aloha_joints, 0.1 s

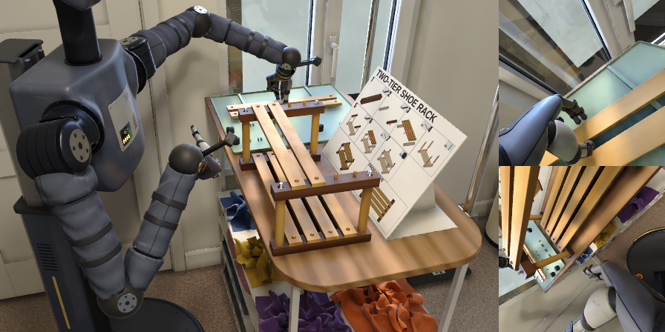R joints 15 12 -42 138 51 -85 132, 275 114 146, -30 95 0, 40 13 -91, 96, tips 15 -12 123, 21 106 124, 4 106 125, -13 107 122, -28 104 102. L joints 100 74 -123 78 64 -85 120, 441 656 29, 0 0 -100, 36 -93 0, 37, tips 15 -21 124, 24 -73 125, 6 -73 125, -10 -40 66, -21 -39 59. Torso joints 687. Base. Camera 524 -968 806, -10 83 -55, 99 12 -1
[1.753, 1.300, -2.143, 1.357, 1.117, -1.488, 2.095, 0.39, 0.015, -0.021, 0.124, 0.024, -0.073, 0.125, 0.006, -0.073, 0.125, -0.010, -0.040, 0.066, -0.021, -0.039, 0.059, 0.254, 0.205, -0.737, 2.414, 0.898, -1.481, 2.297, 1.00, 0.015, -0.012, 0.123, 0.021, 0.106, 0.124, 0.004, 0.106, 0.125, -0.013, 0.107, 0.122, -0.028, 0.104, 0.102, 0.687, 0.000, 0.000, 0.000]

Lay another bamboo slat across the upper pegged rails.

[1.747, 1.298, -2.143, 1.354, 1.117, -1.481, 2.098, 0.39, 0.015, -0.020, 0.124, 0.024, -0.074, 0.125, 0.006, -0.072, 0.125, -0.010, -0.040, 0.066, -0.022, -0.039, 0.059, 0.254, 0.205, -0.737, 2.414, 0.898, -1.481, 2.296, 1.00, 0.015, -0.012, 0.123, 0.021, 0.106, 0.124, 0.004, 0.106, 0.125, -0.013, 0.107, 0.122, -0.028, 0.104, 0.102, 0.687, 0.000, 0.000, 0.000]
